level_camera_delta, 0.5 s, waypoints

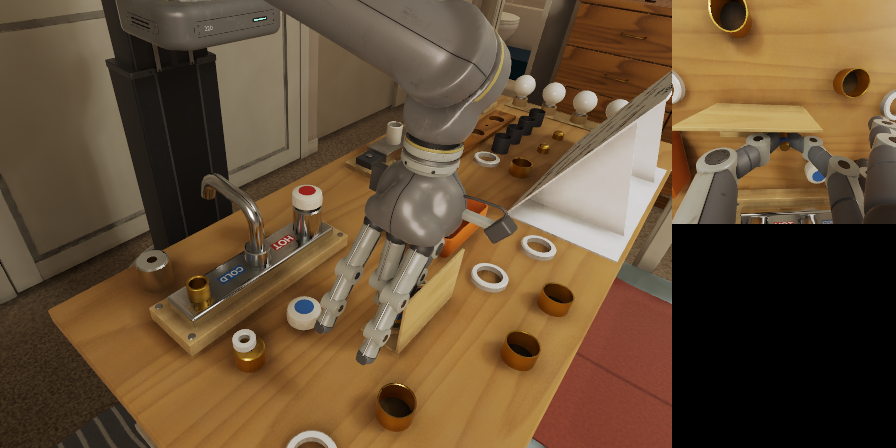R 98 399 401, -5 100 -5, -65 -7 -76, 6, tips 0 -16 176, 30 109 170, 0 13 179, -30 108 170. Base. Camera 468, 3 60 80, 100 -4 0

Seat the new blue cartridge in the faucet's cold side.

R419445503500500500494t500510496i500489505m500484494r500490505 B500500500
